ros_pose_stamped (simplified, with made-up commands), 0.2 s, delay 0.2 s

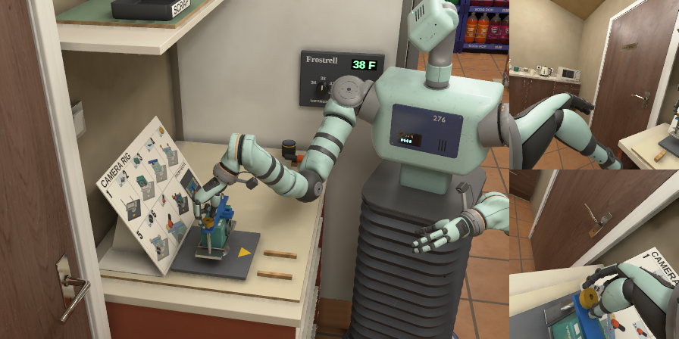R 580 -393 164, 0 0 -100, 75 -66 0, 7, tips -3 25 105, 28 52 105, 5 38 59. L 434 88 183, 26 -86 -45, -95 -16 -25, 81, tips 13 10 103, 18 -89 104, 3 -89 105. Base. Camera 1554 294 952, -76 -43 -48, -49 87 -1
right_pose: {position: {x: 0.5796, y: -0.3934, z: 0.1642}, orientation: {x: 0.912, y: 0.410, z: -0.001, w: 0.001}}
right_gripper: {position: 0.0069}
right_thumb: {thumb_x: -0.0032, thumb_y: 0.0254, thumb_z: 0.1046}
right_index: {index_x: 0.0279, index_y: 0.0523, index_z: 0.1048}
right_middle: {middle_x: 0.0054, middle_y: 0.0375, middle_z: 0.0590}
left_pose: {position: {x: 0.4338, y: 0.0879, z: 0.1828}, orientation: {x: 0.606, y: -0.597, z: 0.463, w: 0.250}}
left_gripper: {position: 0.0806}
left_thumb: {thumb_x: 0.0127, thumb_y: 0.0103, thumb_z: 0.1033}
left_index: {index_x: 0.0178, index_y: -0.0890, index_z: 0.1043}
left_middle: {middle_x: 0.0034, middle_y: -0.0895, middle_z: 0.1053}
base: {forward: 0.0000, left: 0.0000, turn_left: 0.000}

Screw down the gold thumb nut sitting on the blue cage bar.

right_pose: {position: {x: 0.5797, y: -0.3934, z: 0.1641}, orientation: {x: 0.912, y: 0.410, z: -0.001, w: 0.001}}
right_gripper: {position: 0.0000}
right_thumb: {thumb_x: 0.0060, thumb_y: 0.0308, thumb_z: 0.1041}
right_index: {index_x: 0.0220, index_y: 0.0460, index_z: 0.1038}
right_middle: {middle_x: 0.0054, middle_y: 0.0375, middle_z: 0.0587}
left_pose: {position: {x: 0.4339, y: 0.0879, z: 0.1828}, orientation: {x: 0.605, y: -0.597, z: 0.463, w: 0.249}}
base: {forward: 0.0002, left: 0.0000, turn_left: 0.000}
